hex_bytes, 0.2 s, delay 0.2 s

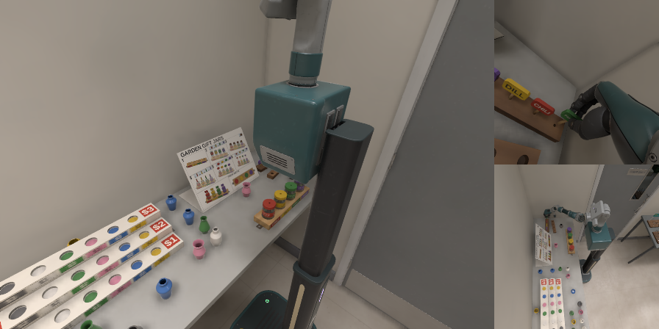R 218 687 1330, -2 98 19, -72 -15 68, 2, tips 15 38 124, 24 55 126, 6 55 125, -10 40 59, -21 40 54. Base. Camera 780, 2 53 85, 100 -3 0

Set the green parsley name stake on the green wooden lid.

93668B6BB800800800FFF8008008008008008008008008008008008007FC80B7EA800800800
